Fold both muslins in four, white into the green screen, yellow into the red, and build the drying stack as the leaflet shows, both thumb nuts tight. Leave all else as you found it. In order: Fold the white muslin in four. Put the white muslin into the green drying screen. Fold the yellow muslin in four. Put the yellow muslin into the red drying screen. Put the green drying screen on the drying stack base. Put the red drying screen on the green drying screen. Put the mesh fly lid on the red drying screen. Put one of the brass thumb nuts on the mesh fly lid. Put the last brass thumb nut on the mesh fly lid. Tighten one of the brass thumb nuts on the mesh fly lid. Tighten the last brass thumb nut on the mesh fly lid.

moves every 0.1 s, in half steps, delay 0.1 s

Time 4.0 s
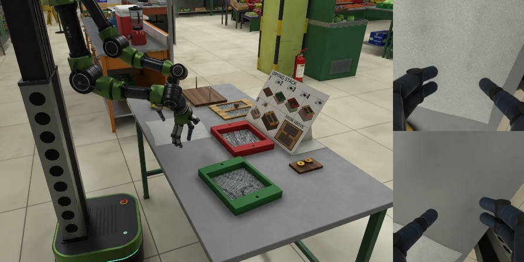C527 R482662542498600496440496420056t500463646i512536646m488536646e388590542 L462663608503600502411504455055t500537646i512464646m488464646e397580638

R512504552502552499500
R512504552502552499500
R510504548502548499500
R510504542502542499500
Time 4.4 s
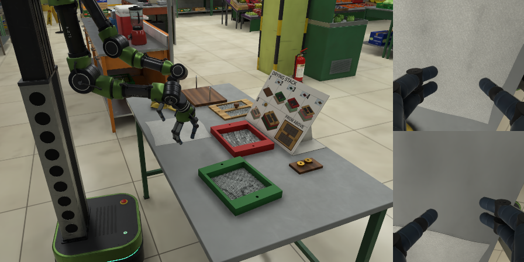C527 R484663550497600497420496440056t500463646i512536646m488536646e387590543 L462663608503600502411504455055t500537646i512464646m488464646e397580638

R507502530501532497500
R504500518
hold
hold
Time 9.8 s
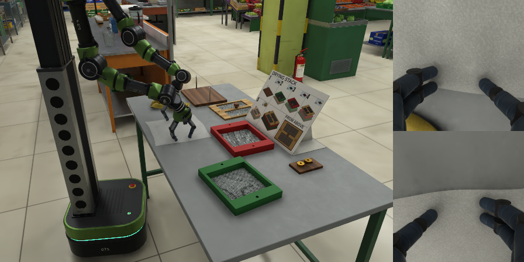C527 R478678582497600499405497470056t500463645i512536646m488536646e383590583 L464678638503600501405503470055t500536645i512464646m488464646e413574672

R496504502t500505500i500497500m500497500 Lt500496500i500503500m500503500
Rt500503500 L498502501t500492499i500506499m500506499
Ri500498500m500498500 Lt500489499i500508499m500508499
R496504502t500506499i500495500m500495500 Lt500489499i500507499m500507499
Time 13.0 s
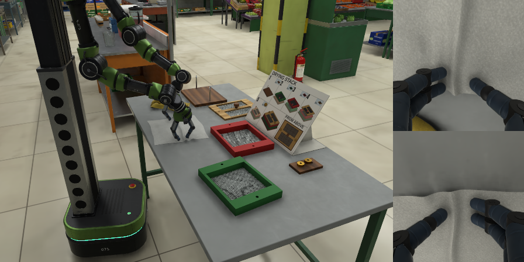C527 R479678583497600499405497469030t500477645i512524647m488524647e383590583 L465679638503600501405503470027t500522644i512477646m488477646e414573672

Rt500509498i500493498m500493498 Lt500494499i500505499m500505499
R498504501t500506499i500494499m500494499 Li500504500m500504500
Rm500497500 L496502502t500497500
Rt500499501i500499501m500500501 L496502502t500500501i500501501m500501501
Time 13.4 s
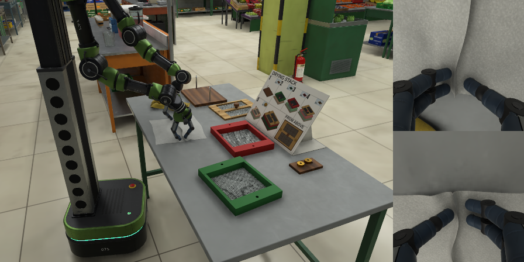C527 R479679583497600499405497469014t500486643i512517645m488517645e384590583 L465679638503600501405504470015t500515643i512483645m488483644e414573672

R496502502i500501501 Lt500501501i500500501
R498504501t500497502 Lt500502502i500499501m500499501
Ri500502501m500501501 L496504502t500503502m500499501
Rt500497502m500502501
hold
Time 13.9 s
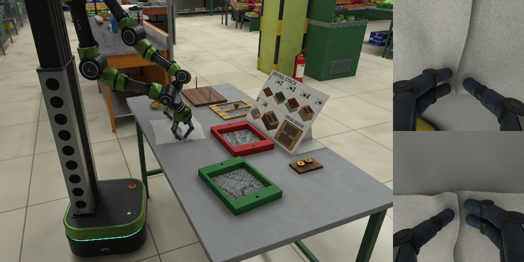C527 R478679583497600499405497469013t500486643i512516645m488517646e384590583 L465679638504600501405504470014t500514643i512484645m488483645e415573672

Rt500500501i500499500m500499500 L496504502t500500501i500501500m500501500
R497504503t500502500i500497500m500497500 L498502501t500497499i500504499m500504499
Rt500501500 Lt500495499i500505499m500505499
Ri500498500
Rt500503499i500496499m500496499 L498502501t500496499i500503500m500504500
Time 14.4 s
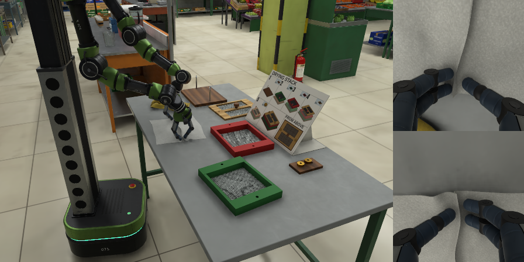C527 R478679583497600499405497469010t500488643i512514645m488515646e384590583 L465679638503600501405504470009t500513643i512486645m488486645e415573672

Rt500505499i500496499m500495499 Lt500497499i500503500
Ri500496499 L496502500t500497499i500503500m500503500
Rt500504499 L496504500t500497499i500503499m500503499
Rt500503499i500497499m500497499 Lt500497499
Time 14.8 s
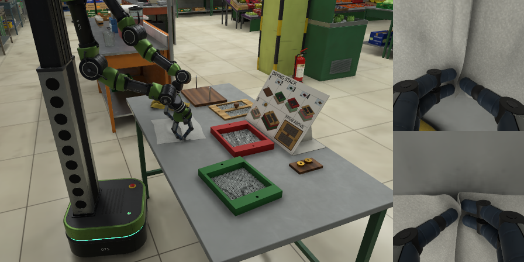C527 R478679583496600499405496469003t500491642i512511644m488511645e384590583 L465679638504600501405504470004t500510642i512489645m488489644e415573672

Ri500497500 Li500502500m500503500
R499504503
Rm500498500 L496502502
Rt500502500i500498500 L496502500t500497500i500502500
Rm500498500
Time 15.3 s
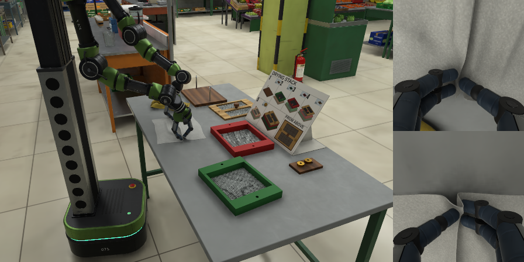C527 R478679583497600499405496469000t500493642i512509644m488510644e384590583 L465679638504600501405504470001t500509643i512491644m488490644e415573671

Rt500503500i500498500 Lt500496499m500503500
Rt500503499i500497499m500497499 Li500503500
Lm500504499
Rt500503499 Li500503499
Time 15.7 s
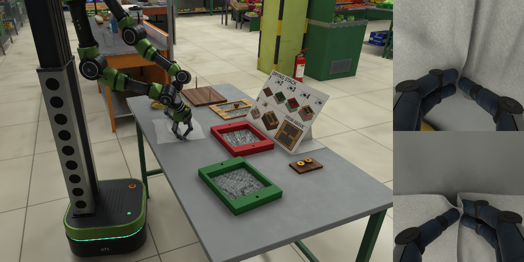C527 R478679583497600499405496469000t500493643i512509644m488510645e384590583 L465679638504600501405504470000t500508643i512491645m488491645e415573671

Lt500496499
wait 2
R497500503 L496500502
R497494503 L496494502
R502480504 L499480503i500503499
R509462505 L504462505t500496498
R518440507i500497500m500497500 L515440509m500504499
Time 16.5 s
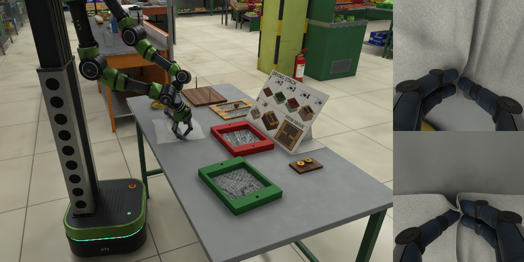C527 R478679584496600499405496469000t500494643i512509644m488509644e383590583 L465678638503600501405504470000t500508643i512491645m488491645e414574672

R529422511 L525422511
R542412516t500503499 L535412515
R552410518i500497499m500497499 L545410517
R564414522t500504499i500496499 L555416521i500504499
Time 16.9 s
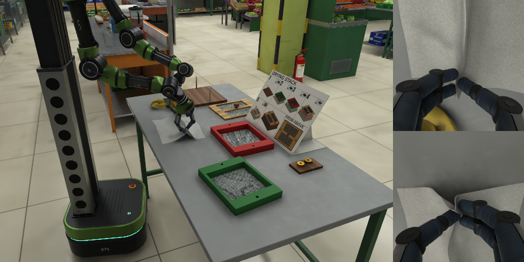C527 R483666585497600499405496469000t500494643i512508645m488508645e385590583 L469666639504600501405504470000t500508643i512491645m488492645e410577675

R575420526m500497499 L565420523t500496499
R586428530 L575428526
R593434533m500496499 L580434528
R589444533 L576444528t500495498
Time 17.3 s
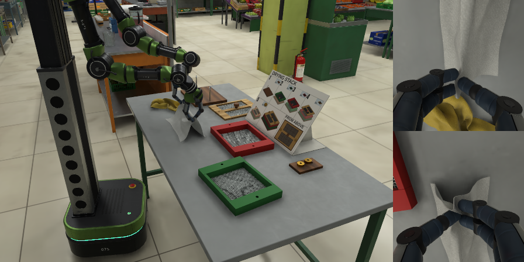C527 R496654589496600499405496469000t500494643i512508645m488507645e396588584 L480654643504600501405504470000t500507643i512492645m488492645e418572675

R578452529t500505498 L568452524m500504499
R555466521i500495498 L548466518i500504499
R532478512 L527478512
hold
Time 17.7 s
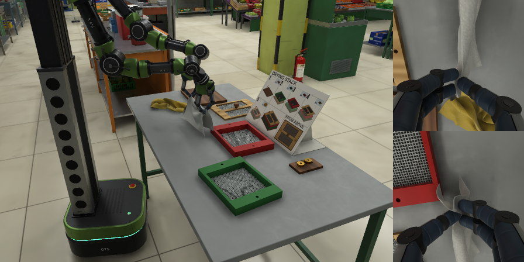C527 R508648593496600499405496469000t500494643i512508645m488507645e407585585 L491647646503600501405503470000t500507643i512492645m488492645e426566675

hold
Li500504498
Lt500495498
hold
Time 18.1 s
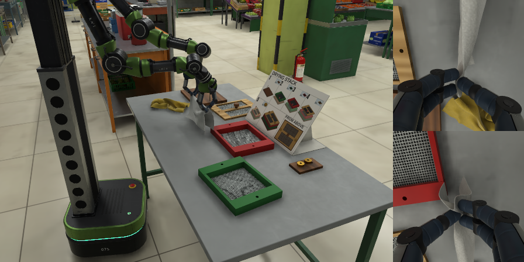C527 R509647593496600499405496469000t500494643i512508645m488507645e407585585 L491646646503600501405504470000t500507643i512492645m488492645e426565675

hold
hold
hold
hold
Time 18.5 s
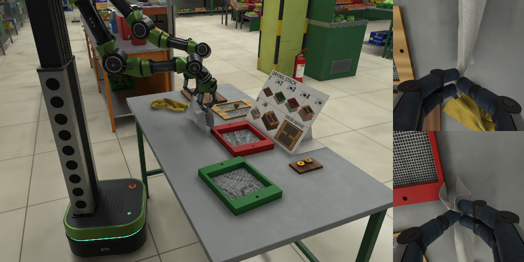C527 R509647593496600499405496469000t500494643i512508645m488507645e407585585 L492646646503600501405504470000t500507643i512492645m488492645e427565675

hold
R498498501
hold
hold
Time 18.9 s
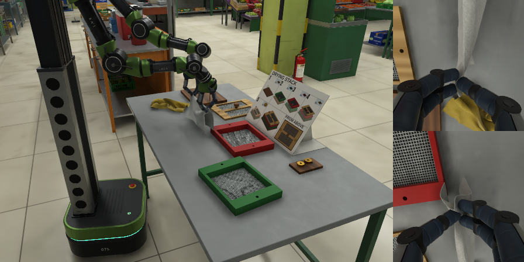C527 R509647593497600499405496469000t500494643i512508645m488507645e407585585 L491646646503600501405504470000t500507643i512492645m488492645e426565675

hold
hold
hold
hold
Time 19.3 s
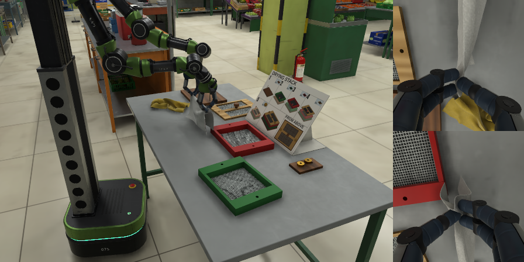C527 R509647593496600499405496469000t500494643i512508645m488507645e407585585 L492646646503600501405504470000t500507643i512492645m488492645e427565675

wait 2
R486514498 L486514498
R470530492 L473532493
R449548483 L450550485
R431556478 L431558478
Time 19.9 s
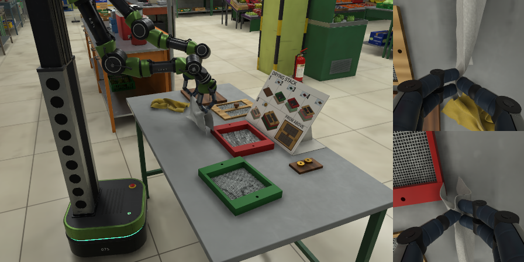C527 R507649593496600499405496469000t500494643i512508645m488507645e406585585 L490648646503600501405504470000t500507643i512492645m488492645e426566675

R416556474 L413556473
R406552472 L406552472
R404550471 L402550471
R404552471 L405552472
